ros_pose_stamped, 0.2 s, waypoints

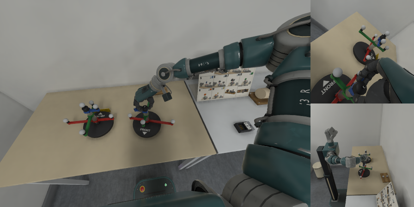R 450 -4 187, 0 -1 -100, 2 100 -1, 26, tips 15 25 124, 25 66 126, 6 66 125, -10 43 56, -22 42 51. Base. Head -8 52. Camera 129 -13 631, 61 -8 -79, -14 -99 0
pose: {position: {x: 0.4504, y: -0.0044, z: 0.1869}, orientation: {x: 0.012, y: 1.000, z: -0.003, w: 0.001}}
gripper: {position: 0.0255}
thumb: {thumb_x: 0.0154, thumb_y: 0.0252, thumb_z: 0.1245}
index: {index_x: 0.0247, index_y: 0.0659, index_z: 0.1261}
middle: {middle_x: 0.0058, middle_y: 0.0656, middle_z: 0.1248}
ring: {ring_x: -0.0102, ring_y: 0.0429, ring_z: 0.0557}
little: {little_x: -0.0218, little_y: 0.0415, little_z: 0.0507}
base: {forward: 0.0000, left: 0.0000, turn_left: 0.000}
head: {pan: -0.139, tilt: 0.907}

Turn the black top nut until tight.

pose: {position: {x: 0.4487, y: -0.0044, z: 0.1873}, orientation: {x: -0.129, y: 0.992, z: -0.005, w: 0.001}}
gripper: {position: 0.0314}
thumb: {thumb_x: 0.0164, thumb_y: 0.0213, thumb_z: 0.1245}
index: {index_x: 0.0247, index_y: 0.0715, index_z: 0.1261}
middle: {middle_x: 0.0058, middle_y: 0.0698, middle_z: 0.1248}
ring: {ring_x: -0.0105, ring_y: 0.0424, ring_z: 0.0560}
little: {little_x: -0.0214, little_y: 0.0415, little_z: 0.0508}
head: {pan: -0.138, tilt: 0.907}
